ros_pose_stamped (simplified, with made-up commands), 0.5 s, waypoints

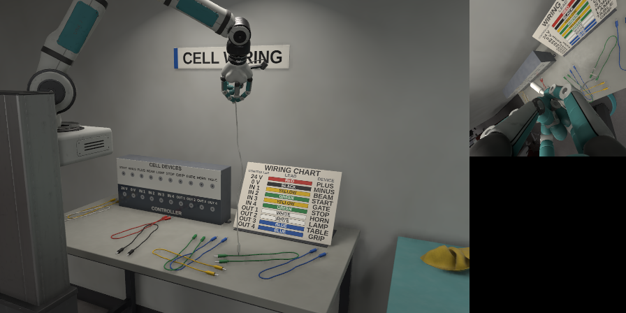R 556 -324 566, 45 25 -86, -89 20 -41, 16, tips 0 29 98, 5 -4 143, -7 -11 122, -6 4 143, -26 -8 109. Base. Camera -705 -906 643, 89 41 -20, 42 -91 1
pose: {position: {x: 0.5559, y: -0.3244, z: 0.5659}, orientation: {x: -0.631, y: 0.729, z: -0.056, w: 0.260}}
gripper: {position: 0.0164}
thumb: {thumb_x: 0.0000, thumb_y: 0.0287, thumb_z: 0.0980}
index: {index_x: 0.0050, index_y: -0.0036, index_z: 0.1425}
middle: {middle_x: -0.0070, middle_y: -0.0106, middle_z: 0.1221}
ring: {ring_x: -0.0059, ring_y: 0.0041, ring_z: 0.1430}
little: {little_x: -0.0256, little_y: -0.0083, little_z: 0.1085}
base: {forward: 0.0000, left: 0.0000, turn_left: 0.000}

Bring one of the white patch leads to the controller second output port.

pose: {position: {x: 0.5047, y: -0.2380, z: 0.4659}, orientation: {x: -0.582, y: 0.758, z: -0.081, w: 0.282}}
gripper: {position: 0.0138}
thumb: {thumb_x: 0.0000, thumb_y: 0.0279, thumb_z: 0.1008}
index: {index_x: -0.0017, index_y: 0.0003, index_z: 0.1378}
middle: {middle_x: -0.0093, middle_y: -0.0131, middle_z: 0.1183}
ring: {ring_x: 0.0011, ring_y: -0.0017, ring_z: 0.1373}
little: {little_x: -0.0257, little_y: -0.0083, little_z: 0.1085}
